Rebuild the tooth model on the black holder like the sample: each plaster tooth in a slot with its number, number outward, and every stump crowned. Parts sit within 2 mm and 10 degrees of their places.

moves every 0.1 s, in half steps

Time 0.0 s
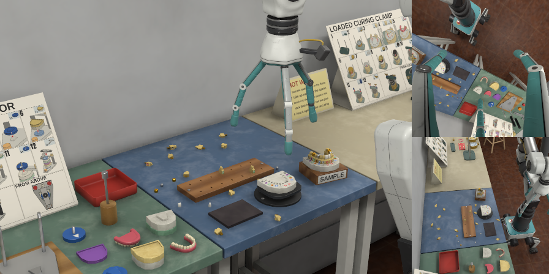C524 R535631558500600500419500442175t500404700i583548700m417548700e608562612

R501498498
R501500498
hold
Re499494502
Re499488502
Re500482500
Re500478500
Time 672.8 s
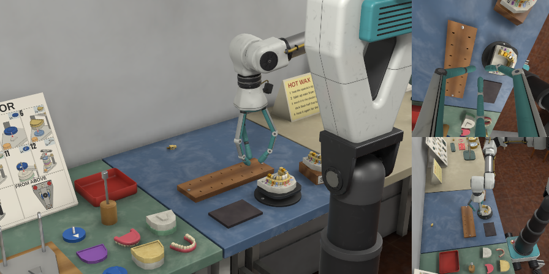C524 R527689641505600499528497404027t500481700i517510699m483510699e613596656

R418508583513606512500
R417510585512606514500e459520492
R415510587511606516500
R415510587510606517500
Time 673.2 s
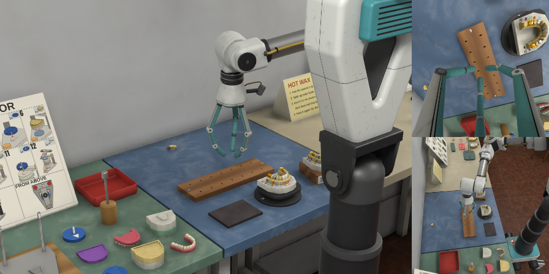C524 R513691656498600504468503405027t500481700i517510699m483510699e605600655

R415512587508608519500
R414512588507608520500
R415514587505606524500
R415514587502606524500
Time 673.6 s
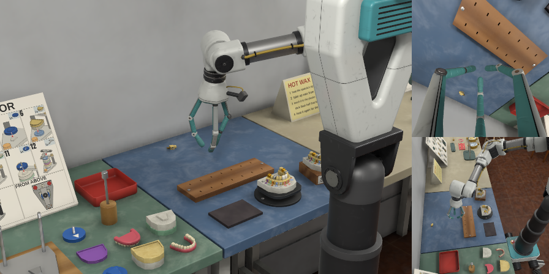C524 R499693672492599510419499441026t500481700i517510699m483510699e596605652

R415514587501606526500
R415514587500606527500e424524468
R417514585498604529500e419520465
R419516585497604530500e413516460
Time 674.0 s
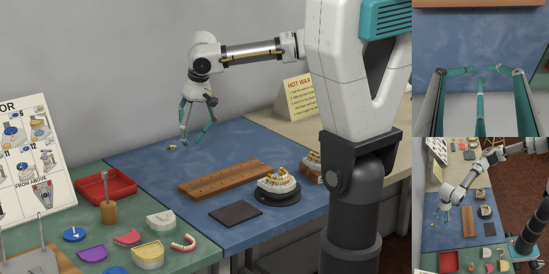C524 R484696687485598516401485497026t500481700i517510699m483510699e583609647

R423520580494602531500e407514453
R427522575493598532500
R440524560494584528500
R457524545496564522500
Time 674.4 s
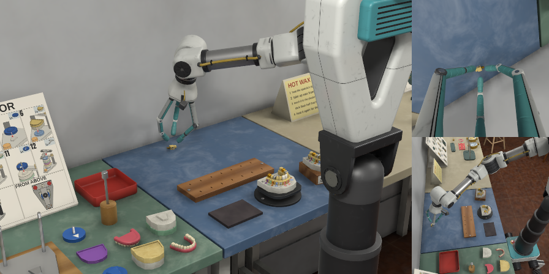C524 R473700700479595521417471548026t500481700i517510699m483510699e567611639

R475516524499538514500
hold
R497500500502506504500
hold
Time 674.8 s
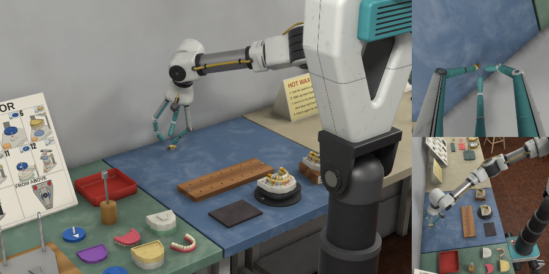C524 R470702703477595523425468558026t500481700i517510699m483510699e562611635

hold
R500496497500500500500
hold
hold
